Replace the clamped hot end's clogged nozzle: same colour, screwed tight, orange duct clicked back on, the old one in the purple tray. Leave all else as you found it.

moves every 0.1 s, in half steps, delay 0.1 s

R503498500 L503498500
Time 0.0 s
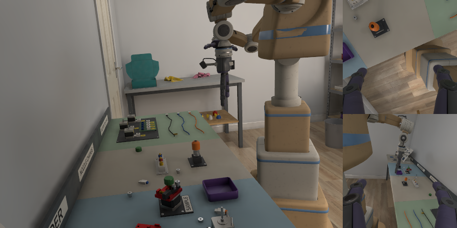C515 R561512603486518403402486511126t500426646i500574647e623511687 L547553498500600500527500596126t500575646i500426647e547467449

B500503500
B501512501
B501524502
B502536502
B503546503
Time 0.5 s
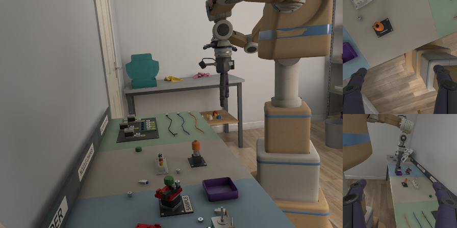C515 R558512595487517402402486511126t500426646i500574647e619511678 L545553490500600500527500596126t500575646i500426647e545467440

B503554503
B503561504
B504565504
B504568504
B503566504
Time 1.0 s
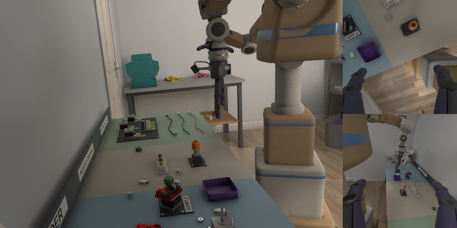C515 R548512567488518402401486510126t500426646i500574647e610511655 L536553461500600500526500597126t500575646i500426647e537467415

B503564504
B503559504
B503552504
B503543503
B502532502
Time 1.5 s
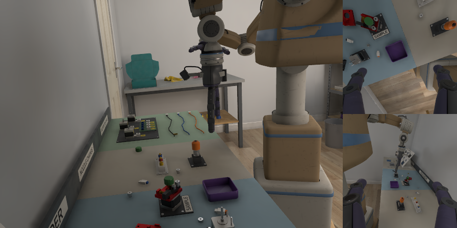C515 R538512535489518402401486508126t500426646i500574647e599511624 L527553430500600501524499597126t500575646i500426647e529467384

B501520501
hold
hold
hold
hold
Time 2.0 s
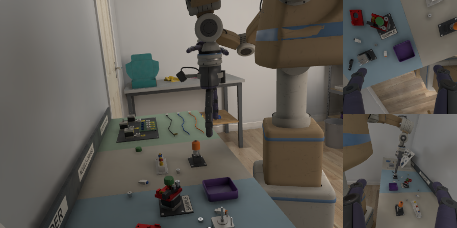C515 R536512530490518402401486508126t500426646i500574647e596510616 L526553424500600500524500597126t500575646i500426647e526466375

hold
hold
hold
hold
R503498500500500503500t500501500i500499500 Lt500499500i500501500
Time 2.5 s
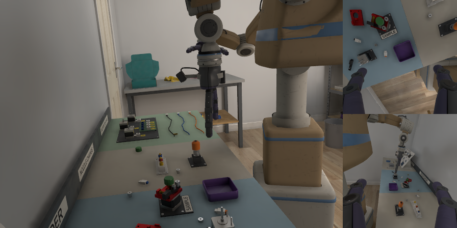C515 R536512529490518402401486508126t500426646i500574647e595511615 L526553424500600500524500597126t500575646i500426647e527467375

R501498493503496515500t500512500i500488500 L499496502t500488500i500512500
R498498483506492531500 L495494503500504503500t500488500i500512500
R496500471509486549500t500510499i500490499 L492492506500506503500t500490500i500511500e493488505
R495500462510482566500t500507499i500490499 L492490506502506504500t500493500i500511500e495478509
R495500456513478581500t500506500i500489500 L488488508502506504500t500494500i500511500
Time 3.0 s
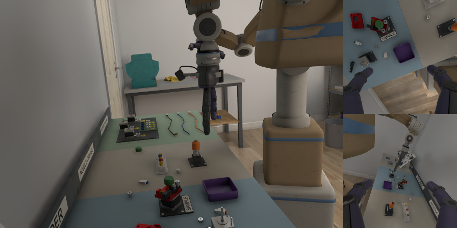C515 R535512525492520402408460500104t500439646i500560647e592511614 L524552425499600501527500596105t500561646i500440647e526466376

R496500452515474588500t500505500i500488500 L485486508501508506500t500495500i500511500
R497504451516472591500t500506500i500488500 L484488510501508506500t500494500i500511500e494486508
R498502452516470591500t500507500i500488500 L483486512501510506500t500493500i500511500e493478512
R500502456515468588500t500508500i500488500 L481484513501510506500t500492500i500511500e493476512
R500504456516466591500t500508500i500488500 L477480515501512508500t500492500i500511500e493474515
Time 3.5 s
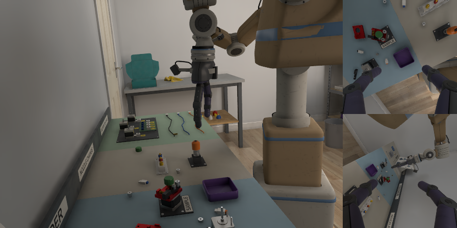C515 R534514512497528404467409474076t500449646i500542647e581509609 L519549428494600502534500594077t500551647i500457647e525461378

R502506457514466590500t500508500i500490500 L474480515501512508500t500492500i500512500e494478513
R505506460515464588500t500508500i500495500 L473480517501514508500t500492500i500512500
R505506463515462585500t500509500i500496500 L473480517501514508500t500493500i500513500
R504508464515460585500t500508500i500499500 L472478518500514510500t500489500i500506500
R504510467515458585500t500509499i500483496 L471478520501514511500t500488500i500506500
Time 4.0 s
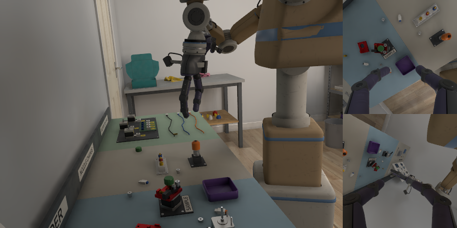C515 R534516502502540409551421466051t500463646i500531647e570504604 L511545432487599503545503589047t500538647i500475647e524456381

R506512468514456587500t500504500i500499500 L471478520501514511500t500487499
R506512471516454584500t500509499i500490498 L472478518500514510500t500495499i500509498
R506514474516452584500t500501501i500507502 L471478520498516512500t500485495i500524490
R504514477516450581500i500506501 L471478520498514512500t500496499i500505498e493478518
R504516480516448581500 L472478518500514510500t500500501i500492502e497470519
